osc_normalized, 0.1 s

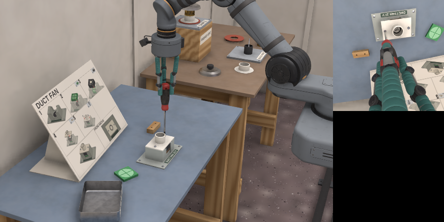R 642 -85 1062, 1 0 -100, -59 81 0, 31. Base. Camera 2 1384 1792, 35 -82 -45, -91 -40 2

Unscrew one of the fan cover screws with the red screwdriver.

[-0.001, 0.003, -0.005, -0.012, 0.002, 0.281, 1.00, 0.000, 0.000, 0.000]
